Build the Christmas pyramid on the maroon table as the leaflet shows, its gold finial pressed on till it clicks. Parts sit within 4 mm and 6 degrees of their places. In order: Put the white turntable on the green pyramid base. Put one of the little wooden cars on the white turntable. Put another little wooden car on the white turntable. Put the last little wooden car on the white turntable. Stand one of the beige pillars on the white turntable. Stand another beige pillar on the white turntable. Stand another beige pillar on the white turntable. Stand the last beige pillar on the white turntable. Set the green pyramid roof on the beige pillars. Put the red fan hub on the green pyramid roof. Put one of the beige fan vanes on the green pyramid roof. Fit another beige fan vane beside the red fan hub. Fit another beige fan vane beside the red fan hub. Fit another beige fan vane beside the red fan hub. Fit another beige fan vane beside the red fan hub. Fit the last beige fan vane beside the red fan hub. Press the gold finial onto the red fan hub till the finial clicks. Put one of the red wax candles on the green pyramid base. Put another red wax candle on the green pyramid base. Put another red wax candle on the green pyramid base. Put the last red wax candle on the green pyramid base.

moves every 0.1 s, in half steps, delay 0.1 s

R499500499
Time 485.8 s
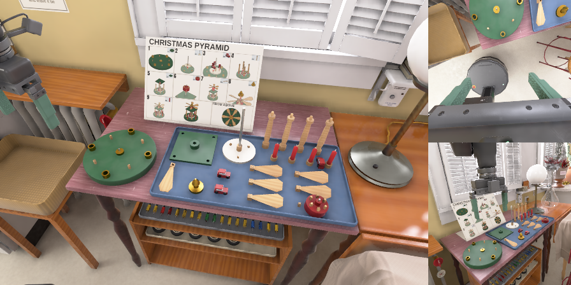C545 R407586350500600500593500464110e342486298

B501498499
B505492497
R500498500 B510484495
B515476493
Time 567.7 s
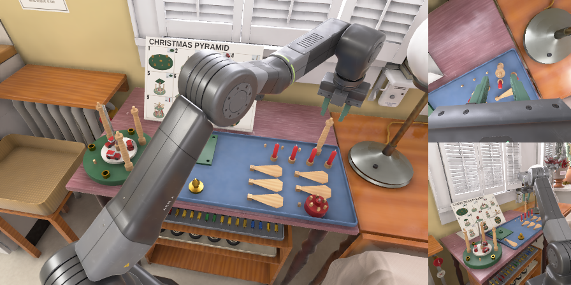C545 R587619396511598517584500446041e500559339

R504536507
R504540507
R503534506
R500524503
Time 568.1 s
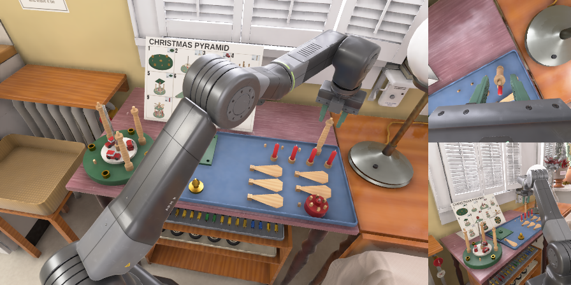C545 R589628398511598517584500445041e502562341

R499510501
hold
R497498500
R497498500501500501475
hold
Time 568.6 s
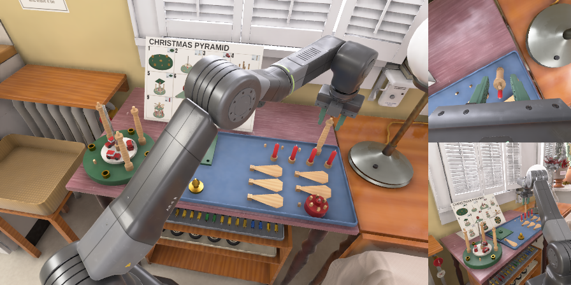C545 R589630398511598517584500445041e502563341

hold
hold
hold
hold
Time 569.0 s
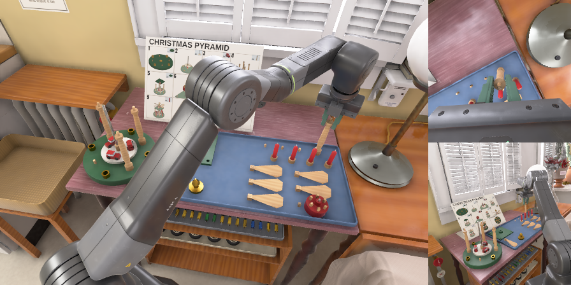C545 R589630398510598518584501445021e503563341

R499498499500500497494
hold
R496498498500500500500
hold
hold
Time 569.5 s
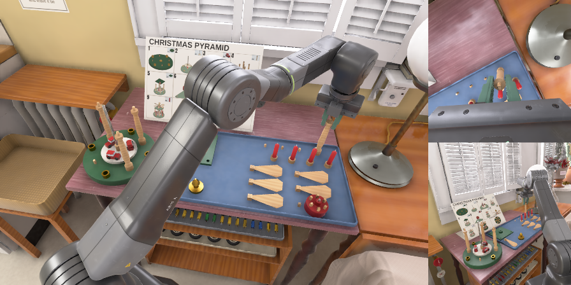C545 R589630398511598518584500445021e502563341

R499476499
R494454500
R473446501500496500500
R445454505501492499500
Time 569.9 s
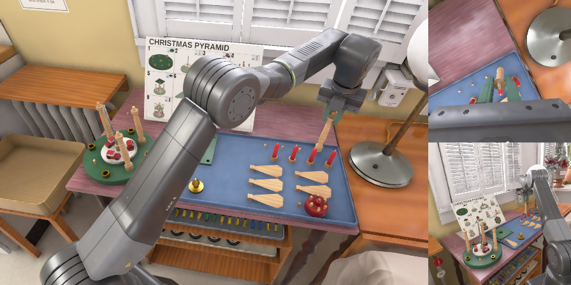C545 R588624398511598518584501446021e502562341

R412462509503488500500
R385470509504484502500
R372478508503482503500
R371482506501480501500
